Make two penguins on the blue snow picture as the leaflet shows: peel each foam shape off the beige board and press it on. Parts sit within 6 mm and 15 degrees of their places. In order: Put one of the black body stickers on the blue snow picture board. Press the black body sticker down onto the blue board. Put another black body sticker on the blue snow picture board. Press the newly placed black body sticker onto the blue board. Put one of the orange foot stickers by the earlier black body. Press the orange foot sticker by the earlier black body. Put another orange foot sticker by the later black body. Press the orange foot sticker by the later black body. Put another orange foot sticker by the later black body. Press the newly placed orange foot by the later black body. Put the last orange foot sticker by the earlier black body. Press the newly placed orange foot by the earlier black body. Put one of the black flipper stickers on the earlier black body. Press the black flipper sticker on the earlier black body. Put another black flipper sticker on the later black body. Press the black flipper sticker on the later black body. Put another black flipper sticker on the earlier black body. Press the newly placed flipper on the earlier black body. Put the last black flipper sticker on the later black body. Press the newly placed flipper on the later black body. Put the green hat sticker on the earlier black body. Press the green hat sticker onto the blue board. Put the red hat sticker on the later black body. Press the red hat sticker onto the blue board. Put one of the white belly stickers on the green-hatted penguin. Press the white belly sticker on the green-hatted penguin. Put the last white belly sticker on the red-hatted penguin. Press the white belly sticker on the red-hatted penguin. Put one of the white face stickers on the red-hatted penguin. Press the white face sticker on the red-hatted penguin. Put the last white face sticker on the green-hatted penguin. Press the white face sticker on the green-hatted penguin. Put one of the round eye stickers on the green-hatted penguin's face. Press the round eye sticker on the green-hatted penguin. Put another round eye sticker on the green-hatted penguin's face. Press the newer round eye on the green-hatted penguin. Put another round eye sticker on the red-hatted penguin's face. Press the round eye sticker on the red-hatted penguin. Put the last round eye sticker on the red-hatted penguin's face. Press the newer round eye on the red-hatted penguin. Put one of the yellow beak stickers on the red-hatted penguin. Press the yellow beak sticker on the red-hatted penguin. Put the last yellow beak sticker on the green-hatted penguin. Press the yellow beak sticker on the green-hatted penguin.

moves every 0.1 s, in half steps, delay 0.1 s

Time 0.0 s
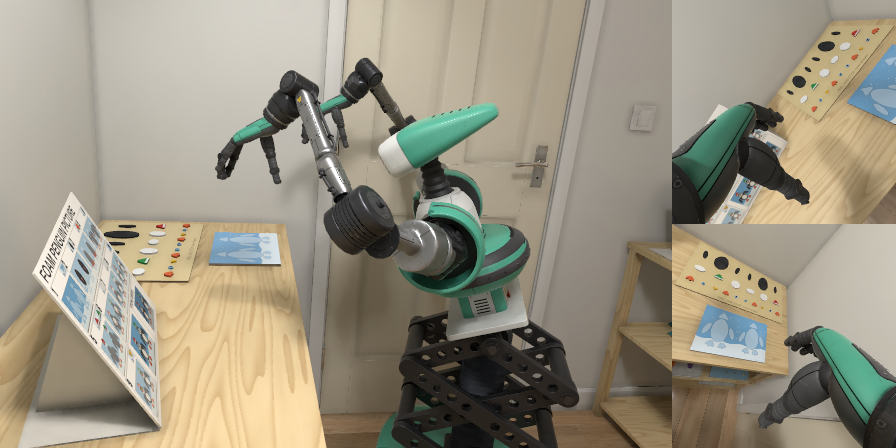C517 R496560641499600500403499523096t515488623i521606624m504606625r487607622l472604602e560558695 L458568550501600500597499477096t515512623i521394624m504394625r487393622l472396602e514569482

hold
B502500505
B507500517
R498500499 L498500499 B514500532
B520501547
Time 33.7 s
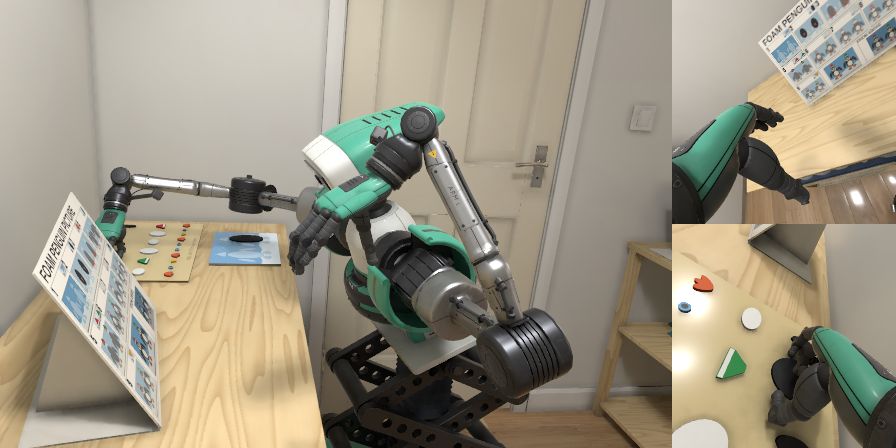C517 R367639585499600500497500400033t515513609i515580610m507544574r490541566l478539559e446597620 L504573442500600500595500531096t515512623i521394624m504394625r487393622l472396602e567590415

hold
Rt501505497i501494498
Rt502511497i502489498
Rt502511498i502489498
Rt500505499i500500498
R501504503t500504498i500497497m500500499r500500499l501500499
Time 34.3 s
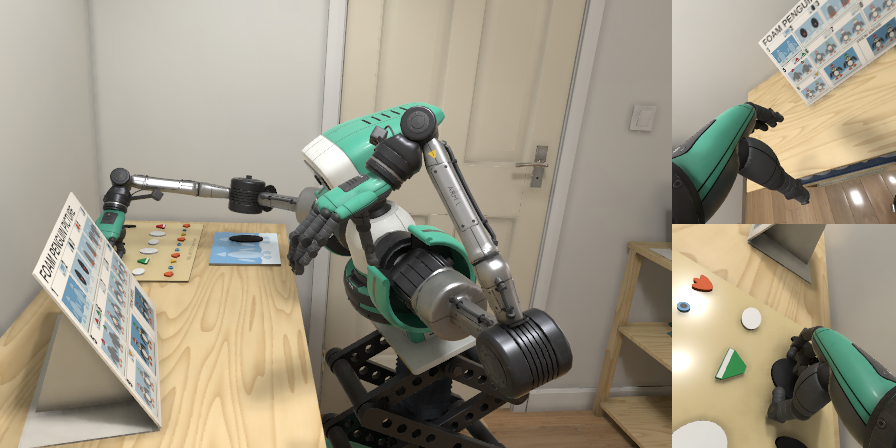C517 R366639584500600500497500400028t516517608i516576609m507544574r490541566l478539559e445597620 L504573442500600500595500531096t515512623i521394624m504394625r487393622l472396602e567590415

Rt500506498i501493497m500500497r500500497l501500497
Rt500507498i501491497
Ri501490498m500500497r500500497l501500497
R502500501m500500497r500500497
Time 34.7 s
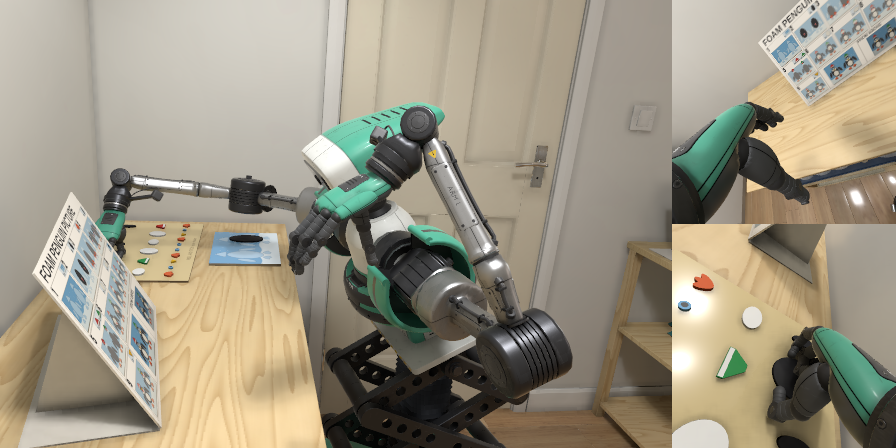C517 R366639585500600500497500400028t516518607i516578607m507544571r490541563l479539556e446597620 L504573442500600500595500531096t515512623i521394624m504394625r487393622l472396602e567590415

R502498501i501491498m500500497l500500498
R500496500m500500497r500500497l500500498
hold
R500494500m500500497r500501497l500501498
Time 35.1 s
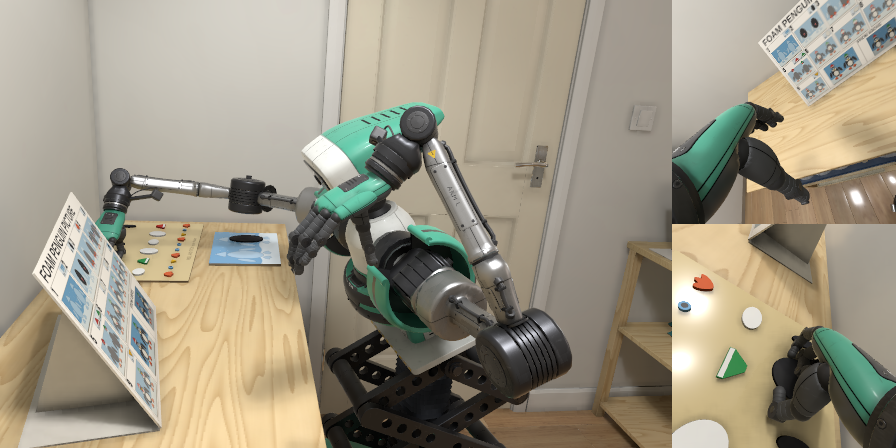C517 R367639585500600500497500400028t516518607i516577608m507544567r490540559l479539554e445597620 L503573442500600500595500531096t515512623i521394624m504394625r487393622l472396602e567590415

hold
R502494501t500508498m500500497l500501498
R502496501t501507499i501494499m500501498r499501498l500501499
Rt501505499m500501498l500501499
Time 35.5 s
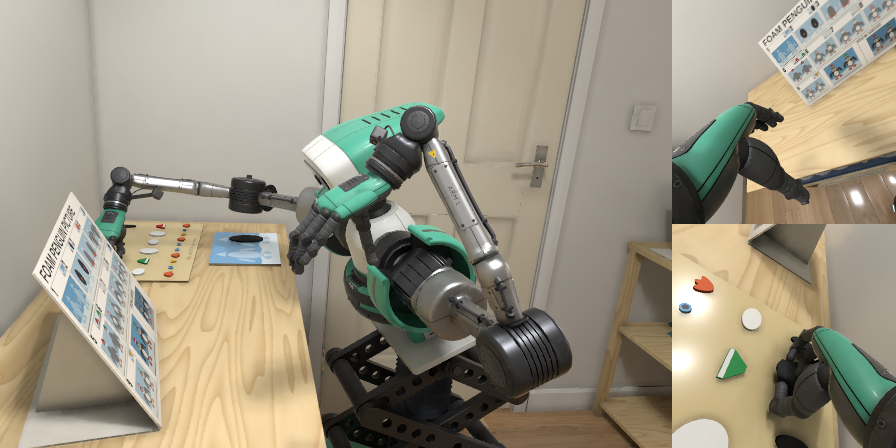C517 R367638585500600500497500400018t516524605i517570606m507544564r490541557l479541552e446597620 L504573442500600500595500531096t515512623i521394624m504394625r487393622l472396602e567590415

R500496500t501504499i501496500
R500496500t500504499i500495500r500501499
R500494500t500505499i500495499
R500490500t501505499i501495499
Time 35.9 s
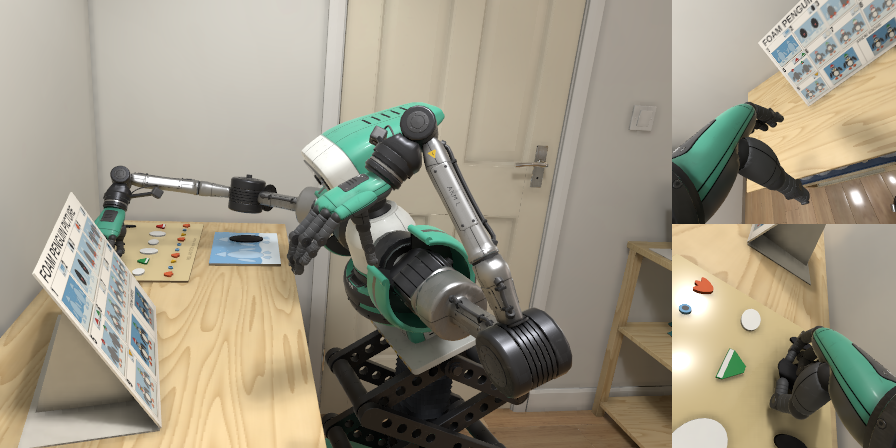C517 R366638585500600500497500400011t517529605i518565606m507545563r490542556l478542551e446597620 L504573442500600500595500531096t515512623i521394624m504394625r487393622l472396602e567590415

R500484500t501504500
R500480500t501500501i500500501
R502478501t500499501m500500502r500500502l500500501
R502482501t500500501i500500501m500499503r500499503l501499502
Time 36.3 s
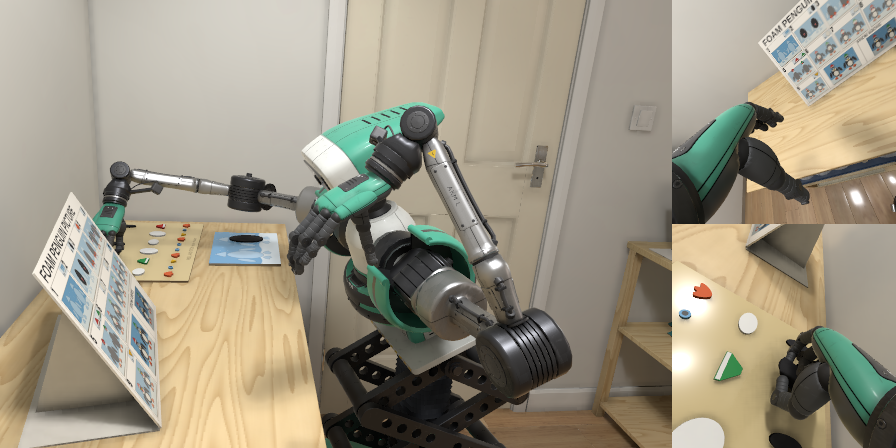C517 R366634585500600500497500400008t518531606i518564607m507545563r490543556l478542551e445596619 L504573442500600500595500531096t515512623i521394624m504394625r487393622l472396602e567590415

R500490500t500501500m500499504r500499503l501499503
Rm500499503r500499503l501499503
Rm500500503r500499503
Ri500499500m500500503l500499502
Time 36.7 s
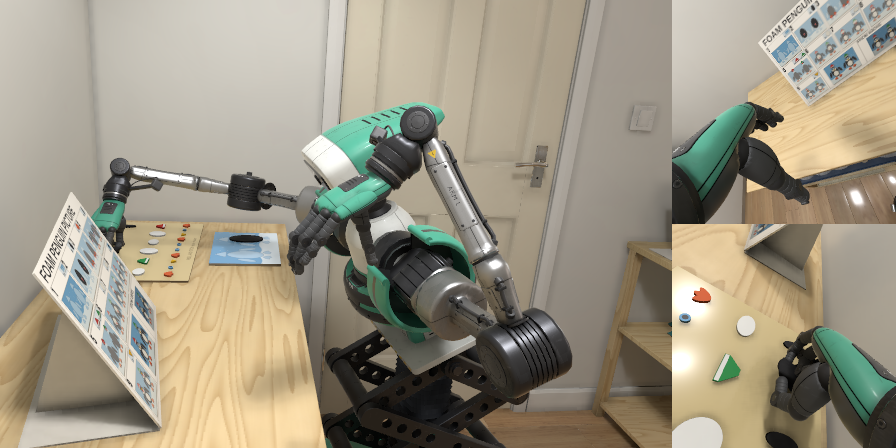C517 R366633585500600500497500400009t518530606i518564608m507544567r490541560l479540554e445595619 L504573442500600500595500531096t515512623i521394624m504394625r487393622l472396602e567590415

R512492503t500501500m500500503r500500502l500499502
R529478510500498500500m500500503r500500502l500500502
R553472522r500500502e538494572
R582474529500496500500l500500501e561498595
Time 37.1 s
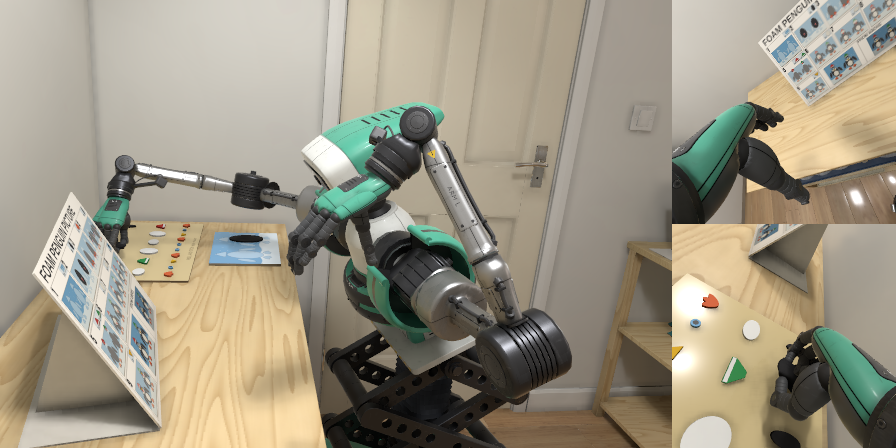C517 R372629587499600501498500400009t518530606i518565608m507544571r490541563l478540557e450594628 L503573442500600500595500531096t515512623i521394624m504394625r487393622l472396602e567590415

R601482537501494498500t500501500m500500501r500500501e572502597
R607486539499494497500l501500501
R607492539499494497500r500500501
R607494539498494499500
